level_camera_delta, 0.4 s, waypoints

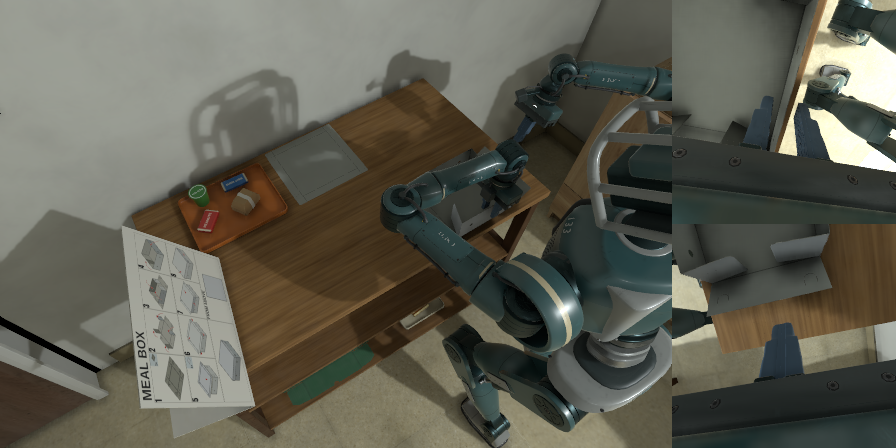R 446 952 892, -30 94 -17, -51 -1 86, 0. L 340 1011 691, -1 100 -1, 51 0 -86, 24. Base. Camera 1075, -6 83 55, 100 8 0

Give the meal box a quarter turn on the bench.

R500500500500500500501 L500504500500500500476 B500500500
